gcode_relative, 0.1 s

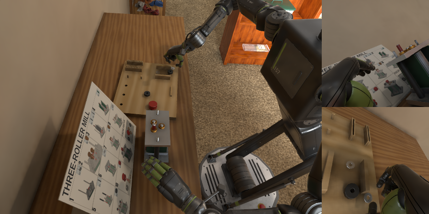R 398 -437 44, 0 -1 -100, 73 -68 1, 18, tips 17 23 107, 17 70 107, 6 43 74, -10 40 66, -21 39 60. L 581 205 107, 44 -67 -60, -42 44 -80, 96, tips 15 12 123, 21 -106 124, 4 -106 125, -13 -107 122, -28 -104 102. Base. Camera 668 555 839, -14 -65 -74, -99 16 5

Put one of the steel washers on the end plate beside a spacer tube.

T1 G91 G1 X-0.2 Y0.2 Z-8.2 A0.0 B0.0 C0.0 S18.2
